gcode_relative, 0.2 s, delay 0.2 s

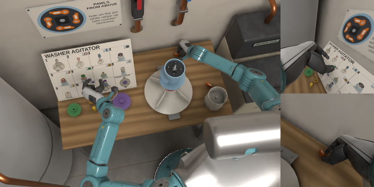R 632 -254 28, 8 19 -98, 94 -35 0, 2, tips 15 34 125, 16 58 126, 6 44 70. L 610 238 320, 66 -48 -58, -58 -81 0, 18, tips 15 -24 124, 15 -70 126, 6 -43 74. Base. Camera 109 316 1541, 27 -17 -95, -52 -86 0

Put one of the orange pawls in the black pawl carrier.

T1 G91 G1 X-9.6 Y2.6 Z37.9 A0.0 B-0.1 C7.1 S0.0
T2 G91 G1 X0.0 Y0.0 Z0.0 A0.0 B0.0 C0.0 S17.8
